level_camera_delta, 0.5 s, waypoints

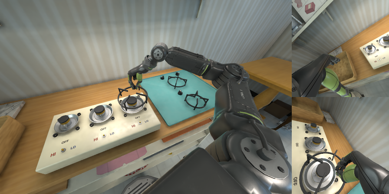R -60 329 435, -9 99 -11, -92 -4 38, 0, tips 14 39 124, 23 53 125, 6 53 124, -10 43 55, -22 42 51. L -478 73 -45, 0 100 0, 52 0 -85, 96, tips 15 12 123, 21 -106 124, 4 -106 125, -13 -107 122, -28 -104 102. Base. Head -32 43. Camera 1361, 0 68 73, 100 0 0

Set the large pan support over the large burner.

R495525494498500501501t510552460i494473483m498475483r500500500l500500500 L501500501 B500500500
